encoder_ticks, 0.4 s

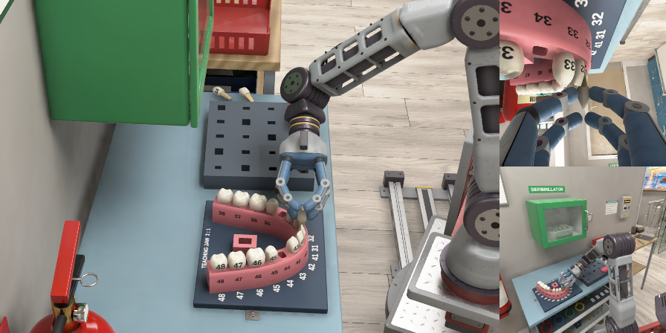R joints 83 9 124 60 81 139, 576 -324 115, 82 32 -46, -35 94 4, 12, tips 19 -13 146, 18 15 147, -18 10 145, -18 -8 145. Torso joints 166. Base. Camera 1703 52 1100, -73 -31 -60, -41 91 3
2990,2151,3458,2735,2969,3624,12,19,-13,146,18,15,147,-18,10,145,-18,-8,145,166,0,0,2048

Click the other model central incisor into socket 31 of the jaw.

2990,2171,3471,2740,2953,3594,0,19,-10,146,18,9,145,-18,10,145,-18,-8,146,166,0,0,2048
